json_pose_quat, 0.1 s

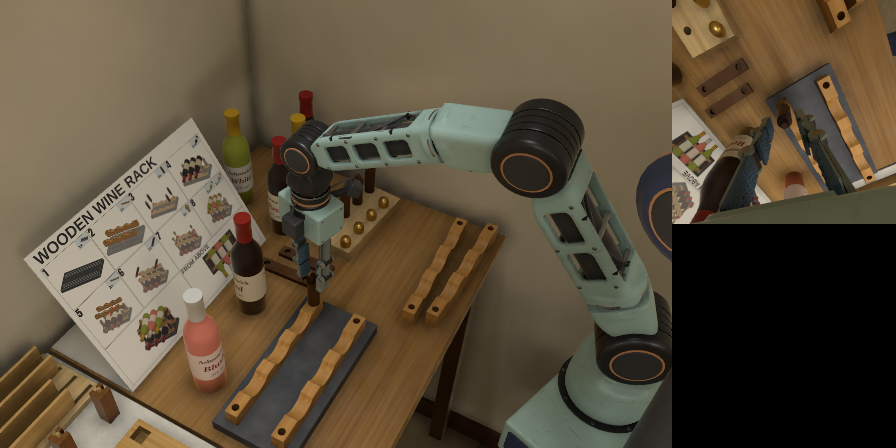R 501 215 129, 0 0 -100, -100 -9 0, 36. Base. Camera -145 724 1070, 53 -47 -71, -65 -76 0
{"arm": {"position": [0.501, 0.215, 0.129], "rotation": [0.001, 0.737, -0.676, -0.001], "gripper": 0.036}, "base": [0.000, 0.000, 0.000]}

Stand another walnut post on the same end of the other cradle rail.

{"arm": {"position": [0.510, 0.203, 0.156], "rotation": [0.001, 0.735, -0.678, -0.001]}}
